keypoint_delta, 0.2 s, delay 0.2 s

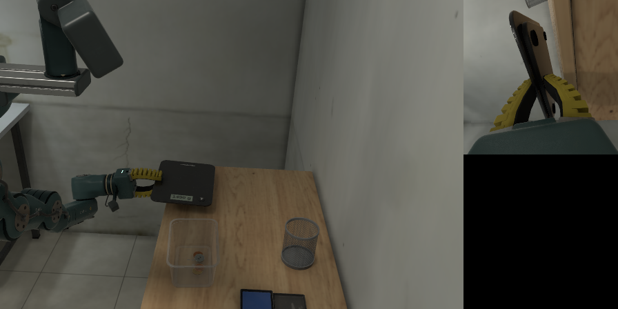R -164 733 1134, 99 -14 -1, 14 99 0, 12. Base. Camera 775, 3 49 87, 100 -5 0

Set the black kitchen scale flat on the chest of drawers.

R501512499506538501498522501 B500500500
